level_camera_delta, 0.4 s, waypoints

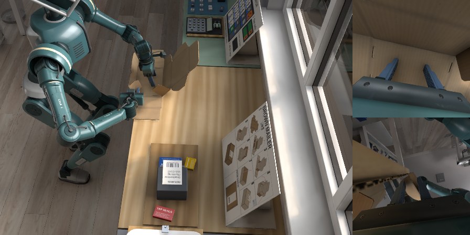R -185 1389 1382, 2 33 94, -100 0 2, 31. L -93 1400 1475, 23 97 -1, -3 0 -100, 67. Base. Camera 1417, 1 75 66, 100 -2 0

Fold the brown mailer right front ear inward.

R500501500500500501476 L500513501501501500500 B500500500
